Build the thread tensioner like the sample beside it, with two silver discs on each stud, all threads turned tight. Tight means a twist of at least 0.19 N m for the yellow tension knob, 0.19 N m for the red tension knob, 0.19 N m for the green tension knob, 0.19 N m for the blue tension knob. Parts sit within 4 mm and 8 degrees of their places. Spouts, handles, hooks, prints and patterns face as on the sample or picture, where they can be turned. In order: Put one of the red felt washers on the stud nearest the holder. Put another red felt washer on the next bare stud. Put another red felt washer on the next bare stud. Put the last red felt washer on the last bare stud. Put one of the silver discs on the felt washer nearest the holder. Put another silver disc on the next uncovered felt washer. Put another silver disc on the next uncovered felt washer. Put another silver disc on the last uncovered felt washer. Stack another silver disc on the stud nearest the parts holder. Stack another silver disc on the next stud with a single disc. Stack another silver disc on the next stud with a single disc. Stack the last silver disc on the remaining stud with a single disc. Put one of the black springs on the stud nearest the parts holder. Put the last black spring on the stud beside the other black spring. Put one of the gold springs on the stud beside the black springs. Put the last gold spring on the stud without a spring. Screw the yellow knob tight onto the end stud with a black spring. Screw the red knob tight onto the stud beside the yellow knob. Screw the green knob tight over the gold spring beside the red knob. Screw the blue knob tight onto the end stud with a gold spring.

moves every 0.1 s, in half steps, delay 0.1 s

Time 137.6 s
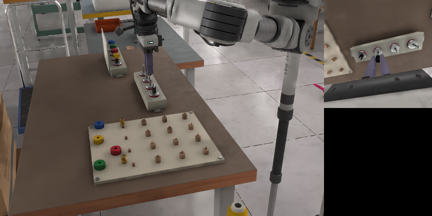C527 R484613529500600500477500597012e530553452

R500510500
R500510500
R500510500
R500510500
R500510500
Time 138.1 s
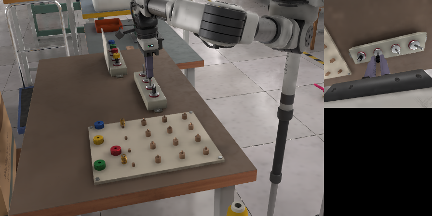C527 R484615529500600499477500597012e530555452

R500512500
R500512500
R500510500
R500510500
R500510500
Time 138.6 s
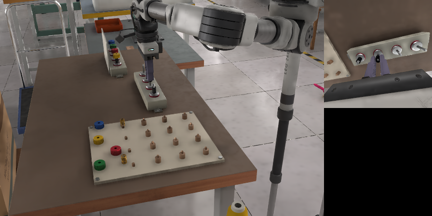C527 R484618529500600500477500597012e530556452

R500510500
R500510500
R500512500
R500510500500500500510
R500504500500500500508
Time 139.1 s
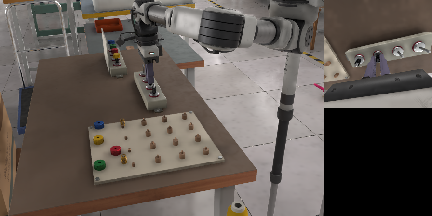C527 R484621529500600499477500597012e529557452

hold
hold
hold
hold
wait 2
R500490500
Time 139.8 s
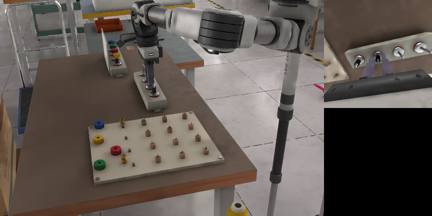C527 R484621529500600499477500597020e529557452

R500476500
R497460496
R494452489
R485460462
R476476433
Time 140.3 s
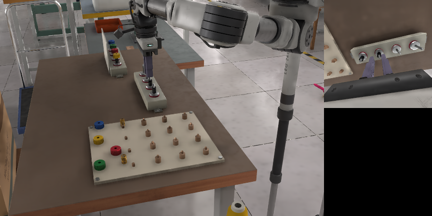C527 R483613527500600500477500597020e531554452

R469492411
R464502404
R464508400e538510468
R464508400
R464506402
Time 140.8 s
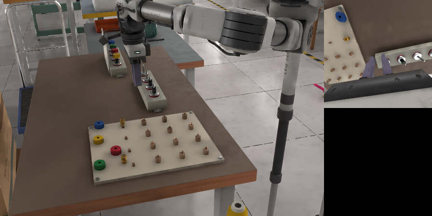C527 R475612503500600500477500597020e540556444

R464506402
R465512410
R471518421
R480532446
R490542469
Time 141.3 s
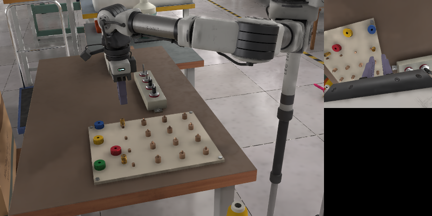C527 R466615480500600500477501597020e545560439

R494540489
R498528498
R500518502
R500510500
R500504500
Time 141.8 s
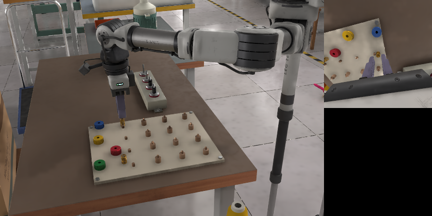C527 R465623477500600499477501597020e546565438

hold
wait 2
R500512500
R500522500
R500526502
R500522502
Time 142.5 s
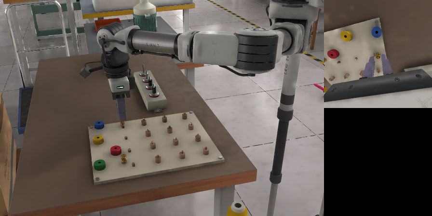C527 R465626477500600499477501597020e546566437

R500516500
R500510500
R500506500
hold
hold
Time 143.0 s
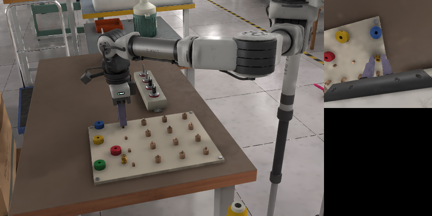C527 R465629477500600499477501597020e545568437

hold
R500500500500500500489
hold
hold
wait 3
R500496500500500500496
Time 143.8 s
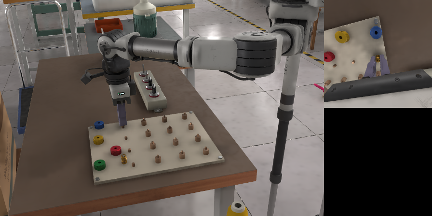C527 R465630477500600499477501597013e545568437

R500490500
R500480500
R500468500
R500454500
R500438500
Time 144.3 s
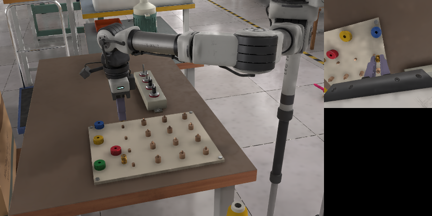C527 R465624478500600499477501597013e546566437

R502430518
R511434547
R516452572
R523474590
R524492598
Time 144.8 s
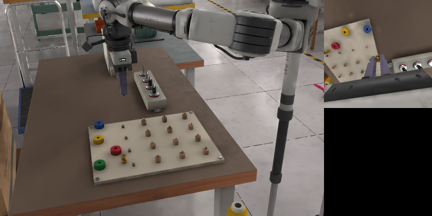C527 R468609489500600499477501597013e544557440

R524498600
R524498600
R524498602
R524498600
R524498600
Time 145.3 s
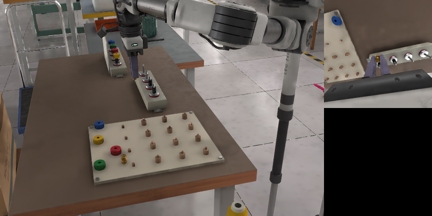C527 R474608515500600499477501597013e535554448

R523498596
R520498588e464480547
R519500576e468486543
R515504563
R511510547
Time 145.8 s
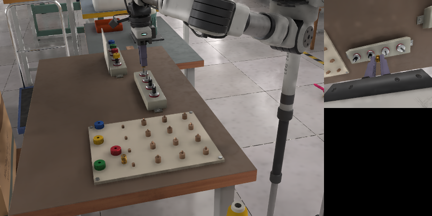C527 R479608538500600499477501597013e525550460

R506514529
R504512514
R501510506
R500506502
hold
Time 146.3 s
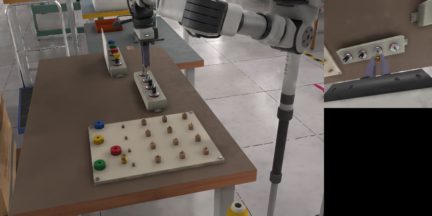C527 R480611544500600499477500597013e521551464

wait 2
R500502500
R500506500
R500510500
R500512500
R500512500
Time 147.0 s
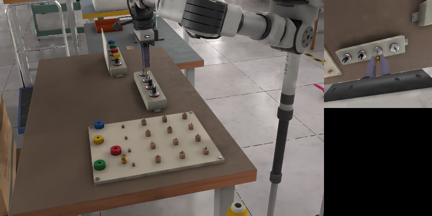C527 R480612544500600500477500597013e521552464

R500510500
R500510500
R500510500
R500510500
R500510500
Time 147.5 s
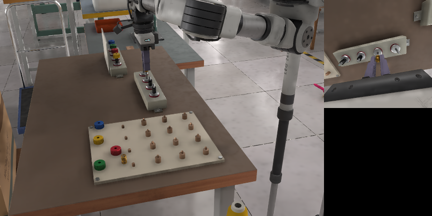C527 R480615544500600500477500597013e521553464

R500510500
R500510500
R500512500
R500512500
R500510500
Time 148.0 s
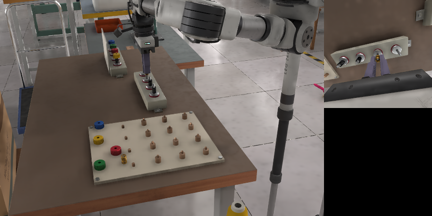C527 R480618544500600500477500597013e520555464

R500510500
R500512500
R500512500
R500508500500500500510
R500504500500500500508
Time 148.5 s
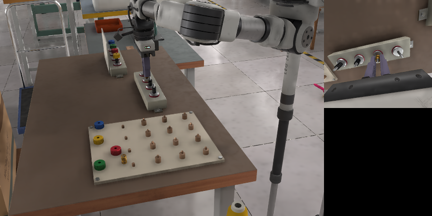C527 R480621544500600500477500597013e520556464

hold
hold
hold
hold
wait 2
R500488500
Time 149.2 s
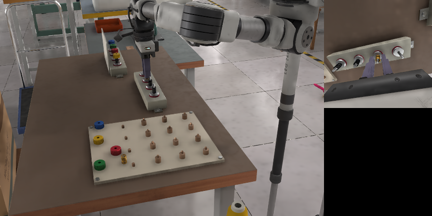C527 R480622544500600500477500597021e520556464

R500476498
R499460496
R498452486
R496458458
R494474428
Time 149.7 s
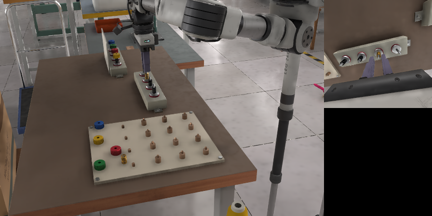C527 R480614543500600500477500597021e521553463

R491490408
R490500398
R489502394
R489502394
R489504394
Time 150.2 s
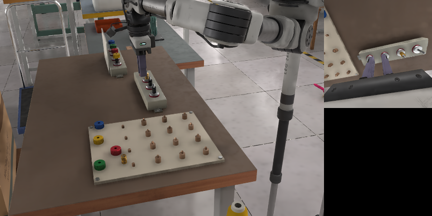C527 R478611519500600500477500597021e534554449

R491504394
R491504392e555506462
R489502394
R489502394
R489504394
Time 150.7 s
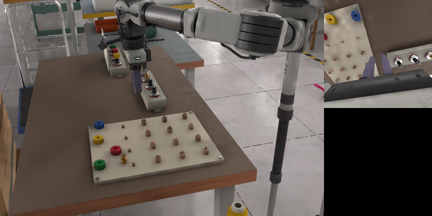C527 R476612491500600500477500597021e548557438

R489504392
R489504394
R489504394
R489504394
R491504394
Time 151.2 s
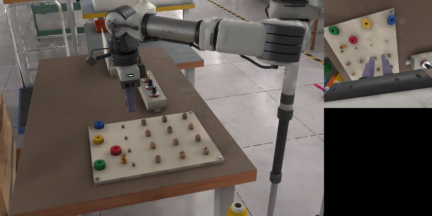C527 R473612463500600499477501597021e558560433

R490504396
R490508402
R492514414
R494530440
R495542466
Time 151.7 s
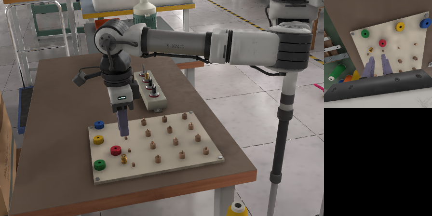C527 R471614437501600500477501597021e560564431

R498538486
R499528496
R500516500
R500510502
hold
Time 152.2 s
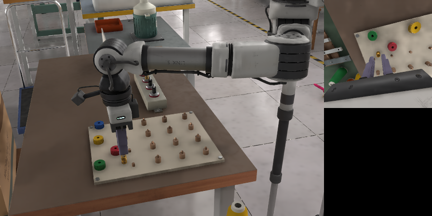C527 R471623432501600499477501597021e560568430

hold
hold
R500512500
R500524500
R500528500
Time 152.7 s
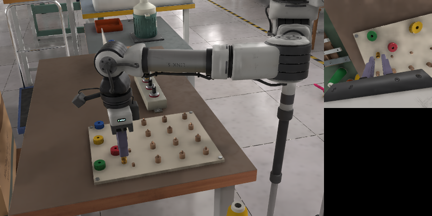C527 R471625432501600499477501597021e561568430

R500522500
R500516500
R500510500
R500506500
hold
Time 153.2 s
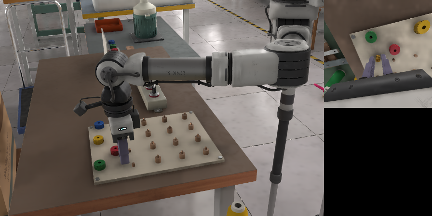C527 R471629432501600499477501597021e561571430

hold
hold
R500498500500502500489
hold
hold
hold
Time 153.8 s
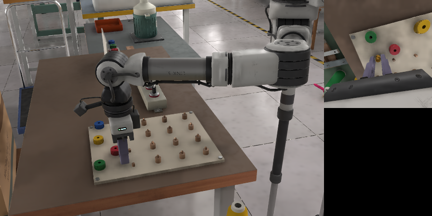C527 R471629432501600499478501598013e561571430

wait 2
R500498500500500500496
R500490500
R500478500
R500464500
R498448502
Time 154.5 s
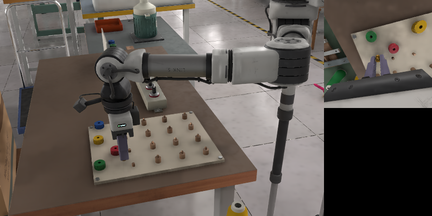C527 R471626432501600499478501598012e561570430

R499432506
R502428528
R505440562
R505460594
R505482608
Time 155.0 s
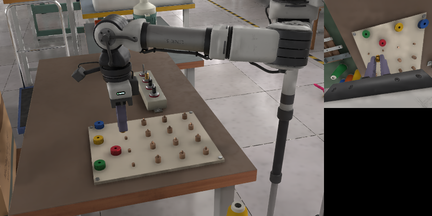C527 R471610441500600499478501598012e560562431

R508496614
R508500614
R506498614
R506498614
R506498614
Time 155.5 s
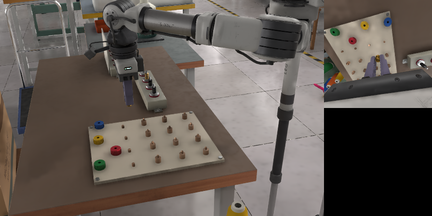C527 R473609471500600499478501598012e555558434

R506498614
R508498614e454480533
R508500614e451482537
R506498614
R506498614
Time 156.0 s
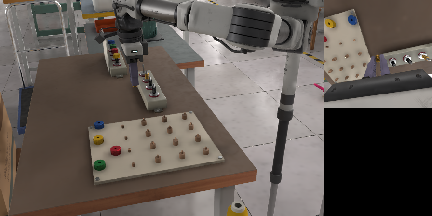C527 R474609502500600499478501598012e543554442

R506498614
R506500614
R506500614
R506498614
R507498608
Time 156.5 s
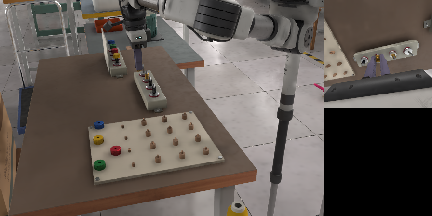C527 R475608532500600499478501598012e528552456

R506498600
R504502586
R504504572
R504510554
R503514534
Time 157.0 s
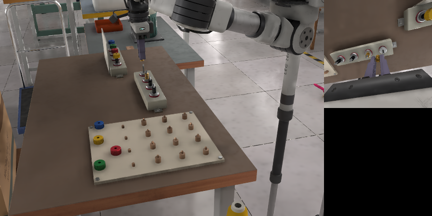C527 R477608556500600499478501598012e516550473

R500514516
R499510506
R500506502
hold
hold
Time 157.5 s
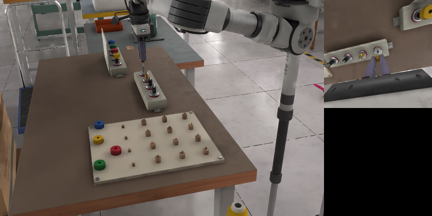C527 R477611559500600500478500598012e513552477

hold
R500502500
R500506500
R500510500
R500510500
R500510500
R500512500
